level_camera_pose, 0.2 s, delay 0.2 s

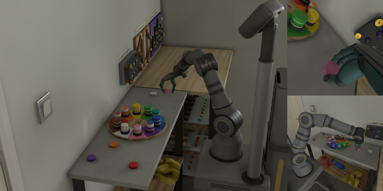R 101 870 1831, 0 100 1, -97 0 25, 32, tips 13 18 105, 18 62 105, 3 62 105. Base. Camera 952, -2 44 90, 100 4 0
R525718708500600501403500525032t500500500i500500500m500500500 B500500500

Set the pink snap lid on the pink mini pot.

R513717683500600500401500512017t500518495i499486496m501493498
